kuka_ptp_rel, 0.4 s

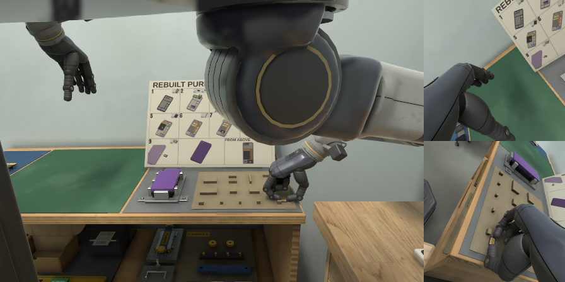R joints 73 76 -101 80 119 -69 -85, 435 -307 -4, 1 4 -100, 14 99 4, 4, tips 18 32 107, 19 60 108, 6 44 66, -10 41 59, -21 40 53. L joints 52 99 -64 106 76 -91 53, 490 189 271, 0 0 -100, -100 0 0, 96, tips 15 12 123, 21 -106 124, 4 -106 125, -13 -107 122, -28 -104 102. Torso joints 576. Base. Camera -192 -174 362, 95 6 -31, 5 -100 -3

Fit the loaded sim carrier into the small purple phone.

R: PTP_REL {A1 0.06, A2 1.27, A3 0.02, A4 0.42, A5 1.12, A6 -0.16, A7 0.23}
R: GRIP(0.0)
R: SET_middle({middle_x 0.0, middle_y 1.0, middle_z -0.5})
R: SET_ring({ring_x -0.9, ring_y 0.7, ring_z -0.7})
L: PTP_REL {A1 0.02, A2 -0.02, A3 0.00, A4 0.05, A5 -0.01, A6 0.00, A7 0.02}
